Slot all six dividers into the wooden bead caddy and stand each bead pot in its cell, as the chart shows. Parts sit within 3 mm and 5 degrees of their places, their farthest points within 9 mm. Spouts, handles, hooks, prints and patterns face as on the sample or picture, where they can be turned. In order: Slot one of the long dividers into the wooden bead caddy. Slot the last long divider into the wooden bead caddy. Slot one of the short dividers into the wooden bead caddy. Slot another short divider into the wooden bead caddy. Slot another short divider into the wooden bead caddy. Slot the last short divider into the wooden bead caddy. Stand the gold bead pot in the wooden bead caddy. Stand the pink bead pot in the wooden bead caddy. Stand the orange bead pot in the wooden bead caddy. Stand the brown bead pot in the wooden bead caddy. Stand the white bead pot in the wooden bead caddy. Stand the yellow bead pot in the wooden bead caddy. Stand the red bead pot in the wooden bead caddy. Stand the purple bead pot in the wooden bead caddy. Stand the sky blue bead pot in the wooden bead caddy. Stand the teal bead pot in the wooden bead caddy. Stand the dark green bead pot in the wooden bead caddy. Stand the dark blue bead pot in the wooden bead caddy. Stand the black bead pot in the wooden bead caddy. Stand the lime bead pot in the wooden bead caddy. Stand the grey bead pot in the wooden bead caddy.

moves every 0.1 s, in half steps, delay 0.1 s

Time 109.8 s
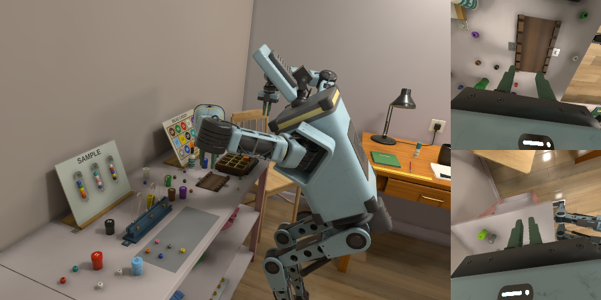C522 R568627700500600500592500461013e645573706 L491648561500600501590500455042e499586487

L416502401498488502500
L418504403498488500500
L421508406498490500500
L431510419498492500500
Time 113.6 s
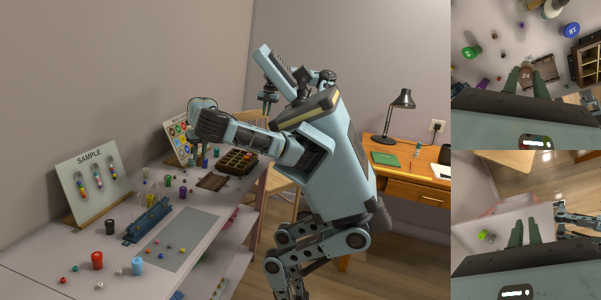C522 R568627700500600500592500461013e645572706 L486645576499600500583501556028e497582498

L583504593500450500500e498480594
L579506592502456500500e505480595
L569508579502464500500
L556512565500474500500
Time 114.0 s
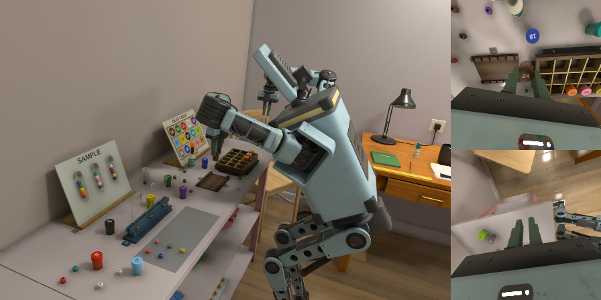C522 R568627700500600500592500461013e645572706 L504646596499600499560501580028e496577519

L538516544500486500500
L523516524
L510510510
hold
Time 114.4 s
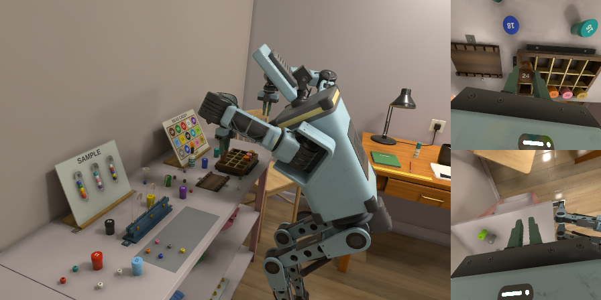C522 R568627700500600500592500461013e645572706 L511649604499600499552501585028e498576531

hold
hold
L500510500
L500522500
L500534502
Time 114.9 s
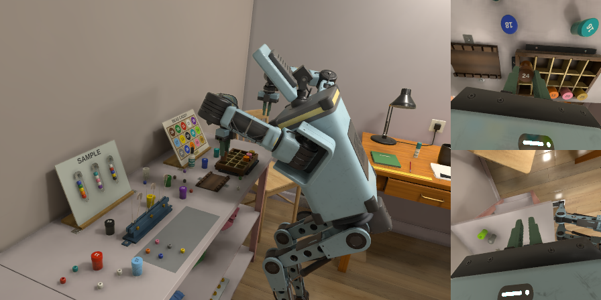C522 R568627700500600500592500461013e645572706 L511651605499600499552501585028e497577531

L500538502
L500534500
L500524500
L500514500
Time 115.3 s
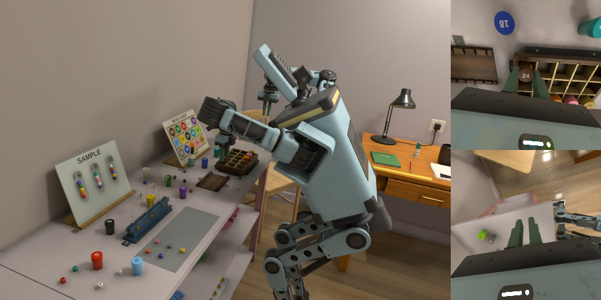C522 R568627700500600500592500461013e645572706 L511658605499600499552501585028e496581533

L500508500500500500514
L500504500
hold
hold
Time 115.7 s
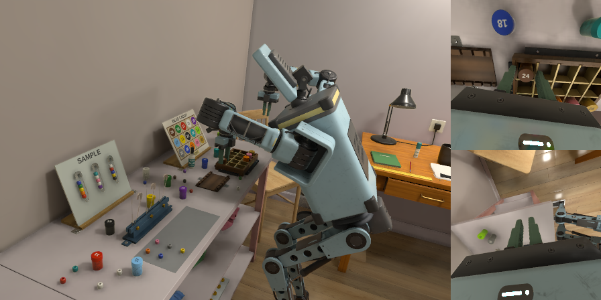C522 R568627700500600500592500461013e645572706 L511660605499600499552501585042e496582533

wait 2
L498482500
L495464497500498500500
L479450483500488500500e506468475
L458446467500478500500
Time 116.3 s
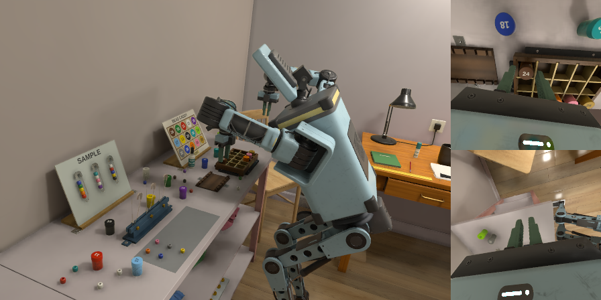C522 R568627700500600500592500461013e645572706 L511656605499600499552501586042e496580532

L433458445500468500500
L416478429500462500500
L408492425500456500500
L406500427500454500500
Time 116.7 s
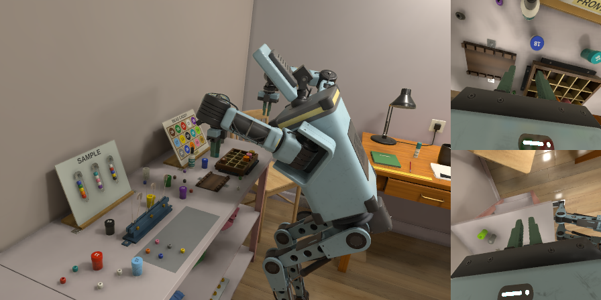C522 R568627700500600500592500461013e645572706 L498647594499600500532501595042e496576519

L403502434500450500500
L400504438498450500500e501508461
L393504448498450500500e500508478
L389504457500450500500e497514492
